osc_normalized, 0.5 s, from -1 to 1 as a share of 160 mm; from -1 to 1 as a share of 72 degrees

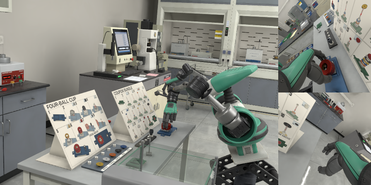R 483 -288 172, 0 1 -100, 94 -35 0, 50, tips 15 14 125, 24 80 126, 6 80 126, -10 40 66, -21 39 60. L 478 27 54, 0 0 -100, -8 -100 0, 60, tips 15 -9 124, 23 -84 126, 7 -84 125, -10 -40 66, -21 -39 59. Base. Camera 433 1820 612, 12 -97 -20, -99 -14 7

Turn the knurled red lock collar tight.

[0.000, 0.000, 0.000, 0.000, 0.000, 0.000, -0.05, 0.000, 0.000, 0.000, 0.000, 0.000, 0.000, 0.000, 0.000, 0.000, 0.000, 0.000, 0.000, 0.000, 0.000, 0.000, 0.000, 0.000, 0.000, 0.000, 0.000, 0.000, -0.08, 0.003, -0.002, -0.001, 0.000, 0.049, 0.000, 0.000, 0.050, 0.000, 0.000, 0.000, 0.000, 0.000, 0.000, 0.000, 0.000, 0.000, 0.000]
